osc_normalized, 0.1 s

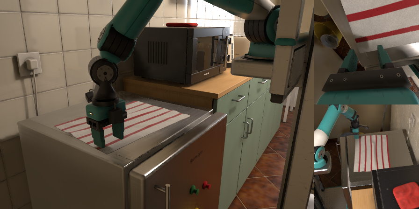R 513 309 37, 0 -4 -100, -11 -99 4, 54. Camera 41 748 339, 55 -78 -31, -82 -58 1

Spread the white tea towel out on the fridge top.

[0.008, 0.001, -0.015, 0.000, 0.000, 0.000, -0.15]
